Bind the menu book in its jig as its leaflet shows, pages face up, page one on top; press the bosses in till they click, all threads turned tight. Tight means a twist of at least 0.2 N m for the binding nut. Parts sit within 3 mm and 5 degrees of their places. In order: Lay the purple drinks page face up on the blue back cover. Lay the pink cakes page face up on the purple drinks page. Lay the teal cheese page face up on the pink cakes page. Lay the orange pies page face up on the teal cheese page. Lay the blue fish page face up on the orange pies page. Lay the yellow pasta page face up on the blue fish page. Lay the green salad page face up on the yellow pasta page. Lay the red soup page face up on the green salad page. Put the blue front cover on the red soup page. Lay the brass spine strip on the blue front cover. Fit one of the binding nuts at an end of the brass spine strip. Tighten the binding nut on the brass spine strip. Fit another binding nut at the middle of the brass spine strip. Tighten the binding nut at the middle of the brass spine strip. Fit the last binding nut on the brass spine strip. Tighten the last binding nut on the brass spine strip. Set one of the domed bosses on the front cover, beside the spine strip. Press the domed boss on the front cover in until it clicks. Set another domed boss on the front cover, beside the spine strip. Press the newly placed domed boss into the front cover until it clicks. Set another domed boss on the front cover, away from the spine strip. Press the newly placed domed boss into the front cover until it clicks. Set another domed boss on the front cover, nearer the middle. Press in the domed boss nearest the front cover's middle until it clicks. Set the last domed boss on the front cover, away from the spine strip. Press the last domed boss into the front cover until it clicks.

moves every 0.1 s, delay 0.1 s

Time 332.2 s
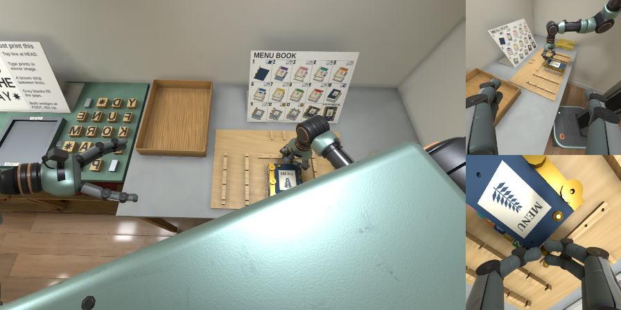C563 R556686331500600501442499581003t500489629i512509631m488508631e592616260 L434614300581550532536500407126t500575645i512426647m488426647e393610207

R488498440499532500500
R489501446500529501500
R492506457500523501500
R496509472499515500500
R498507487499507500500
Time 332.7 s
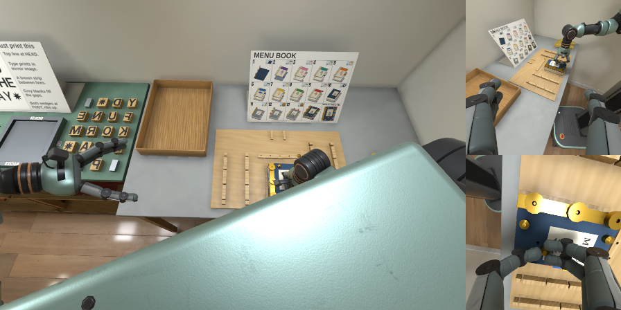C563 R551687307500600501484499599003t500489629i512509631m488508631e589614238 L434614301581550532537500407126t500575645i512426647m488426647e394611208

hold
hold
hold
hold
hold
hold
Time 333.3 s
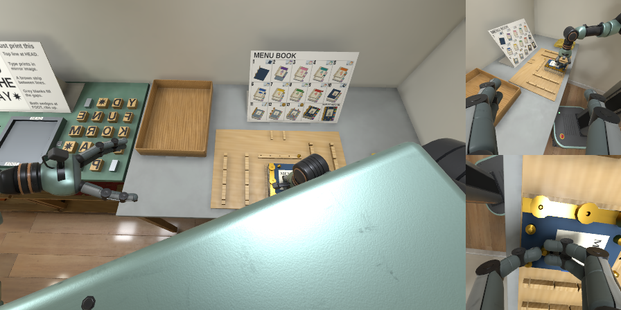C563 R550688305500600500486500599003t500489629i512509631m488508631e588614237 L434614301581550532537500407126t500575645i512426647m488426647e394611207

R501500499
hold
R501501500
R501502500
R501504499
R500503499
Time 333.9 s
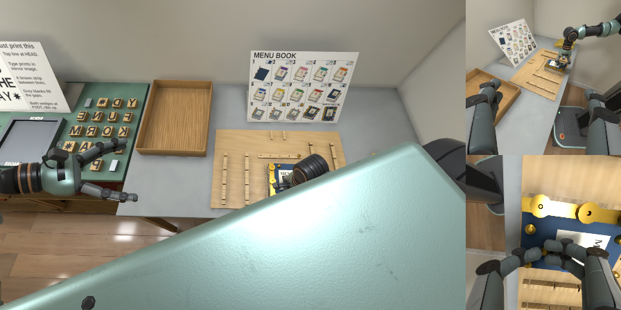C563 R551689306500600500485500599003t500489629i512509631m488508631e588614237 L434614301581550532537500407126t500575645i512426647m488426647e394611207

R501499499
hold
hold
hold
hold
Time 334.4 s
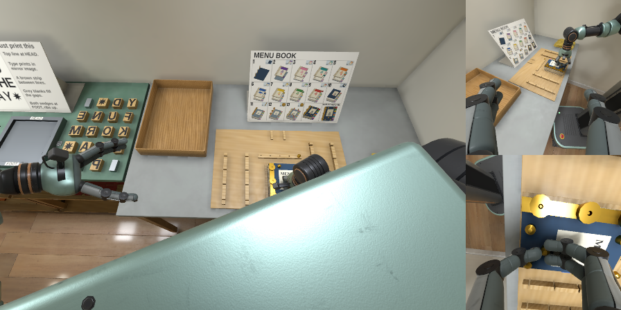C563 R551689306500600500485500599003t500489629i512509631m488509631e588614237 L434614301581550532537500407126t500575645i512426647m488426647e394611207

hold
Rm500497499
Rt500500499i500500499m500500499
Rt500497500i500504499m500504500
Rt500495501i500506500m500506500
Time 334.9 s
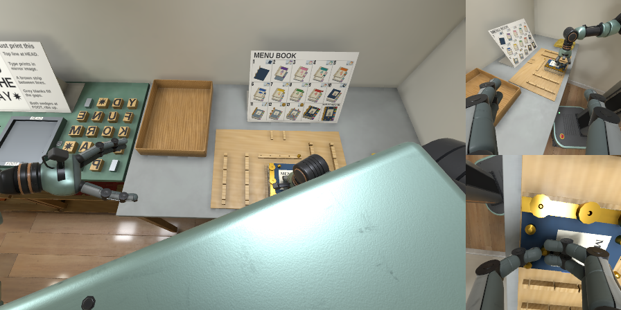C563 R551689306500600500485500599004t500488629i512510630m488509630e588614237 L434614301581550532537500407126t500575645i512426647m488426647e394611207

Rt500495501m500506500
Rt500497500m500504500
Rt500499500
hold
hold
R500499499
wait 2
R500498500t500501500i500499500m500499500
R500496500
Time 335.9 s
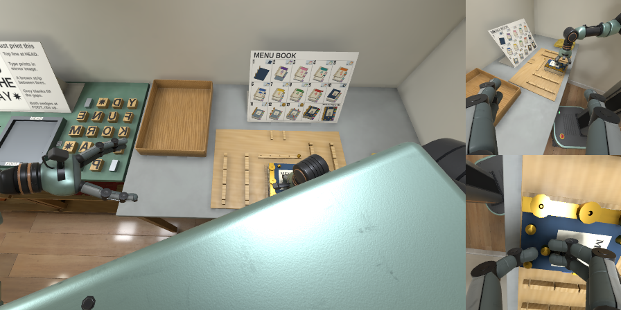C563 R551689305500600500485500599014t500484630i512515631m488515631e588614237 L434614301581550532537500407126t500575645i512426647m488426647e394611207

R500493501
R500493502
R499495507
R499498511
R499503509
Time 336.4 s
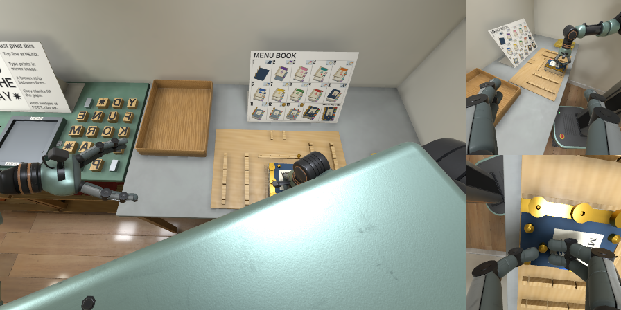C563 R550686308500600500485500599013t500485630i512514631m488515630e588614240 L434614301581550532537500407126t500575645i512426647m488426647e394611207

R500506503
R501508498
R501510497
R501509498
Rt500497505
